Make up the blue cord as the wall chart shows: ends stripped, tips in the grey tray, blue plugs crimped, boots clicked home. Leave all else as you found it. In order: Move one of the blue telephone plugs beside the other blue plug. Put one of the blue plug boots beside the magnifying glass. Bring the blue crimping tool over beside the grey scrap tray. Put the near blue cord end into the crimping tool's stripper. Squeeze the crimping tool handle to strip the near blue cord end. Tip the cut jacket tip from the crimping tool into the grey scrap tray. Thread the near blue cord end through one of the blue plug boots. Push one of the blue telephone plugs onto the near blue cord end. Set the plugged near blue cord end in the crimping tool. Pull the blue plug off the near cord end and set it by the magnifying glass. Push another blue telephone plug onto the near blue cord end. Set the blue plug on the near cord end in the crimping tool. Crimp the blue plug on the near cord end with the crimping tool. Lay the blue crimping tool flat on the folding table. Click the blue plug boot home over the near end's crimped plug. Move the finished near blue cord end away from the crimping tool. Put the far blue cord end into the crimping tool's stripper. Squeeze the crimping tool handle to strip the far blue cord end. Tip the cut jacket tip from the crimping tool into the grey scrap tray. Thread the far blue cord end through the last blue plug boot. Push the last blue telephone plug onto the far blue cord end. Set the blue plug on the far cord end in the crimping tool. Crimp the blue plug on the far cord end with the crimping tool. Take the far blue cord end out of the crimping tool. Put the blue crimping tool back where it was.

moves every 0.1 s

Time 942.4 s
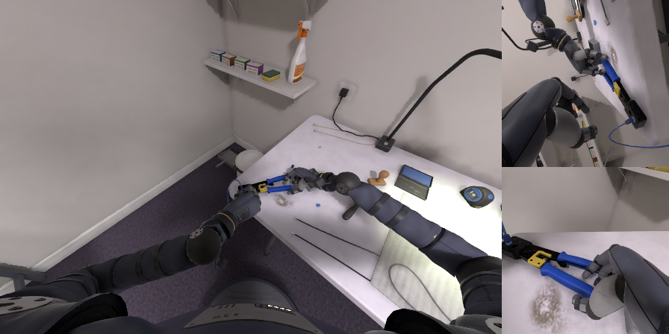C550 R537640348449586496470486594017t516523624i515569625m507543571r490540563l478540556e619597264 L495616326488542590401505484011t515472625i515435626m506457574r490460566l479461560e403619264 E502550

Rr500501503l500500502
Rt498496501m499500502r500500502
Rr500500502
Rm500501502l501500501
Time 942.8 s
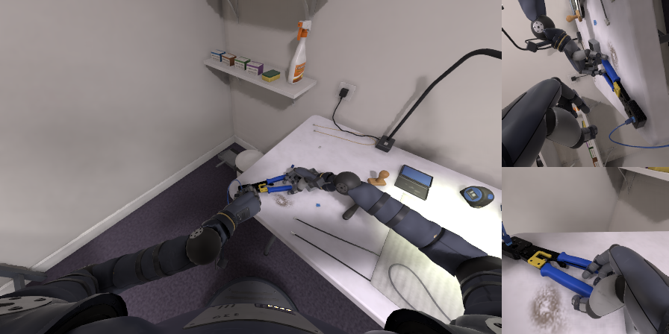C550 R537639348449586496470486594018t516523625i515569625m506543573r490540566l478540558e619597265 L495616326488542590401505484011t515472625i515435626m506457574r490460566l479461560e403619264 E502550

Rt498497500l501500501
hold
Rl500499501
hold
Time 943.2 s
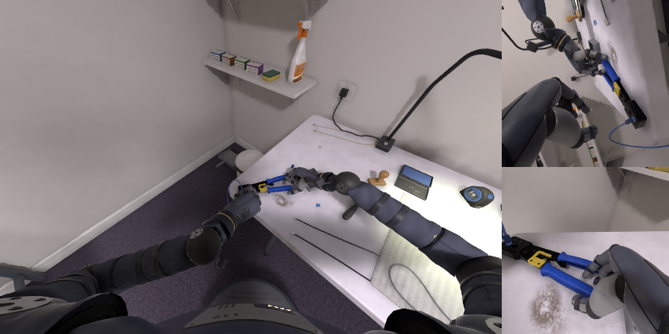C550 R537639348449586496470486594018t516523624i515570625m507544574r490540566l479539559e619597265 L495616326488542590401505484011t515472625i515435626m506457574r490460566l479461560e403619264 E502550

hold
hold
Rt497498500
hold
